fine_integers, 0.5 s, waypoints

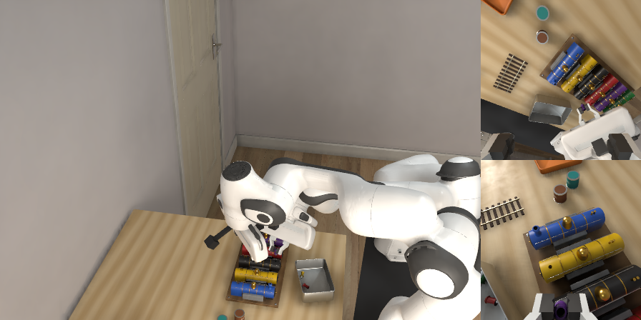R 430 47 111, 20 71 -68, 96 -28 -2, 11. L 475 227 288, 0 -20 -98, 70 -70 14, 80. Camera 169 1212 1248, 25 -79 -56, -96 -30 -2
42959,4719,11054,-20032,-14855,-8650,1052,47514,22712,28827,27361,11164,-1181,8000

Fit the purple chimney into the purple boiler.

43624,-6040,10474,-20099,-14717,-8549,0,47549,22701,28835,27365,11162,-1173,8000
